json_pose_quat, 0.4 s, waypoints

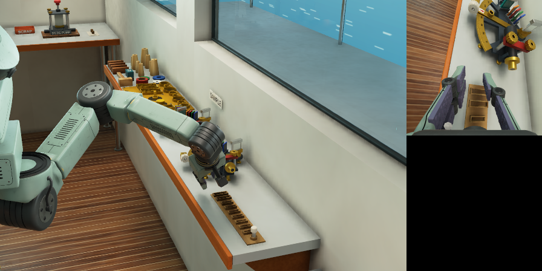R 704 157 63, 19 64 -74, 92 16 37, 30. Base. Camera 343 -1206 776, 23 89 -38, 97 -24 1
{"arm": {"position": [0.704, 0.157, 0.063], "rotation": [0.124, -0.554, -0.751, -0.336], "gripper": 0.030}, "base": [0.000, 0.000, 0.000]}

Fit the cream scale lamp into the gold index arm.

{"arm": {"position": [0.739, 0.007, 0.068], "rotation": [0.049, -0.577, -0.805, -0.130]}}
